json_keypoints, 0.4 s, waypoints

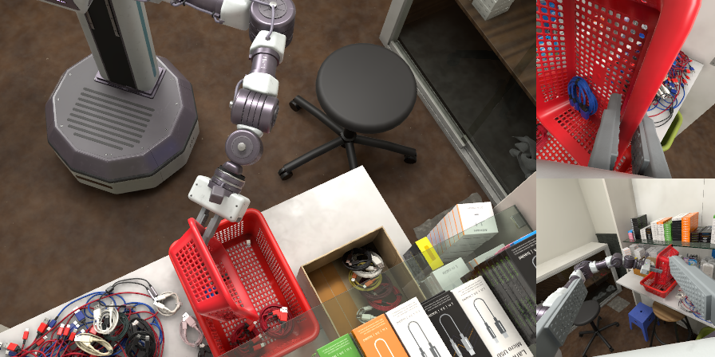R 447 5 566, -3 100 -7, 100 3 2, 104. L 600 569 206, 90 -16 -41, -23 -97 -12, 13. Camera 890 764 1370, -38 -8 -92, -31 95 4
{"right": {"points": [450.1, -114.6, 574.8, 384.7, 3.1, 564.6, 508.6, 6.9, 567.6]}, "left": {"points": [492.5, 587.9, 255.4, 596.7, 553.1, 204.2, 604.1, 584.9, 208.3]}}

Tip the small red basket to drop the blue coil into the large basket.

{"right": {"points": [449.5, -114.5, 574.8, 384.1, 3.2, 564.7, 508.0, 7.0, 567.9]}, "left": {"points": [458.7, 622.2, 218.8, 572.0, 585.8, 200.7, 576.4, 605.3, 199.8]}}
